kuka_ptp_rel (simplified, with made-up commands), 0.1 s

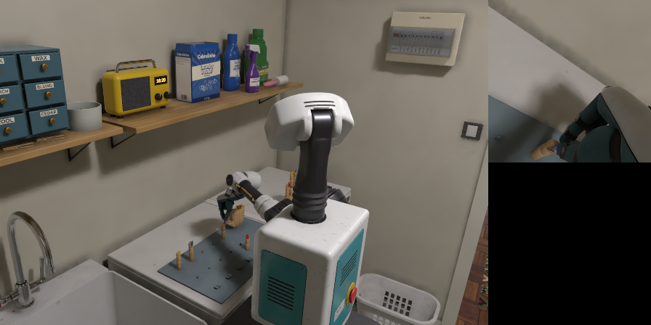R joints 47 35 45 37 -60 -21, 597 -555 963, 4 2 -100, 99 -10 4, 0, tips 15 40 124, 17 52 126, 6 45 63, -10 42 56, -22 42 51. Torso joints 430. Base. Camera -276 630 1761, 52 -78 -35, -83 -56 3

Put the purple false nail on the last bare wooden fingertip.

PTP_REL {A1 0.72, A2 -0.29, A3 -1.59, A4 -0.11, A5 0.76, A6 -0.75}
